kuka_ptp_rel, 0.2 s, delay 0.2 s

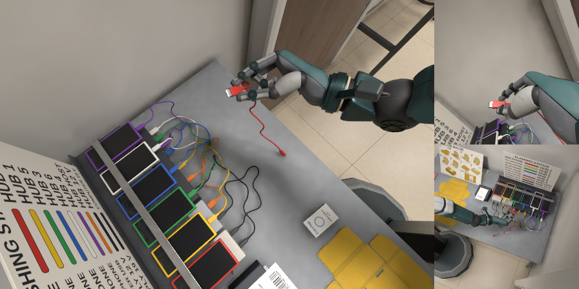R joints -27 42 111 -52 82, 647 341 366, 41 88 -24, 91 -42 0, 2, tips 15 34 125, 23 57 127, 6 45 63. Torso joints 814. Base. Camera 497 501 719, 27 -16 -95, -64 -77 -5

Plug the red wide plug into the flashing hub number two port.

PTP_REL {A1 0.96, A2 2.79, A3 -6.32, A4 3.52, A5 -0.03}
GRIP(0.0)
SET_thumb({thumb_x 2.1, thumb_y 0.1, thumb_z -0.4})
SET_index({index_x 0.6, index_y -1.3, index_z -1.2})
